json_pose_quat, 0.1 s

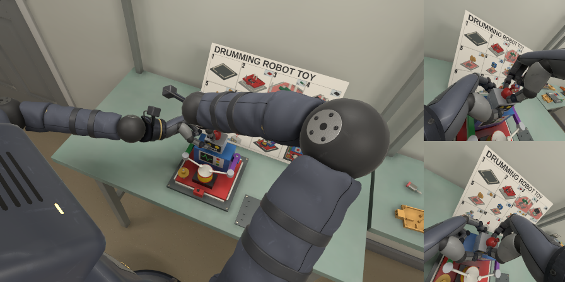R 534 -53 968, 1 1 -100, 97 -22 0, 11, tips 14 28 124, 15 64 125, 6 44 65, -10 42 57, -22 41 52. L 532 -35 932, 1 -91 -42, -100 -2 0, 38, tips 15 -22 125, 23 -75 126, 6 -75 125, -10 -43 56, -22 -41 51. Base. Camera 65 -207 1591, 56 20 -80, 40 -92 5
{"right": {"position": [0.534, -0.053, 0.968], "rotation": [0.001, -0.783, -0.623, -0.005], "gripper": 0.011, "thumb": [0.014, 0.028, 0.124], "index": [0.015, 0.064, 0.125], "middle": [0.006, 0.044, 0.065], "ring": [-0.010, 0.042, 0.057], "little": [-0.022, 0.041, 0.052]}, "left": {"position": [0.532, -0.035, 0.932], "rotation": [0.377, 0.601, -0.591, 0.383], "gripper": 0.038, "thumb": [0.015, -0.022, 0.125], "index": [0.023, -0.075, 0.126], "middle": [0.006, -0.075, 0.125], "ring": [-0.010, -0.043, 0.056], "little": [-0.022, -0.041, 0.051]}, "base": [0.000, 0.000, 0.000]}

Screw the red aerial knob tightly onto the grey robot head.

{"right": {"position": [0.534, -0.053, 0.969], "rotation": [0.000, -0.912, -0.411, -0.001], "gripper": 0.000, "thumb": [0.016, 0.038, 0.122], "index": [0.016, 0.055, 0.123], "middle": [0.006, 0.045, 0.064], "ring": [-0.010, 0.043, 0.057], "little": [-0.021, 0.041, 0.052]}, "left": {"gripper": 0.023, "thumb": [0.016, -0.047, 0.118], "index": [0.023, -0.061, 0.123], "middle": [0.006, -0.063, 0.122], "little": [-0.022, -0.042, 0.050]}}
